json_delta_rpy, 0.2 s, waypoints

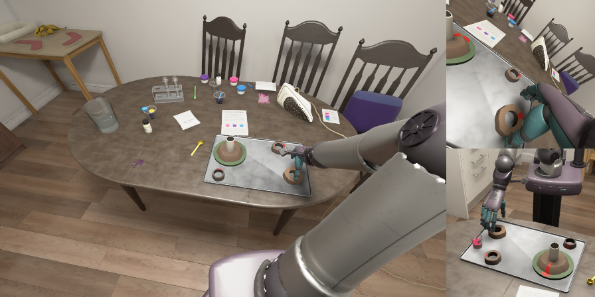R 456 -174 72, -1 0 -100, 97 -26 -1, 93, tips 15 -7 124, 21 101 125, 4 101 126, -12 102 122, -28 101 104. Camera 20 147 694, 67 -5 -75, -7 -100 0

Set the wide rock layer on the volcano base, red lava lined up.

{"arm": {"position": {"x": -0.2, "y": 0.1, "z": -8.5}, "rotation": {"roll": 0.0, "pitch": -0.5, "yaw": 0.0}, "thumb": {"thumb_x": 0.2, "thumb_y": -0.3, "thumb_z": -0.1}, "index": {"index_x": -0.1, "index_y": 0.1, "index_z": 0.0}, "middle": {"middle_x": 0.0, "middle_y": 0.1, "middle_z": -0.1}, "ring": {"ring_x": -0.1, "ring_y": 0.0, "ring_z": 0.0}, "little": {"little_x": 0.0, "little_y": 0.1, "little_z": 0.2}}}
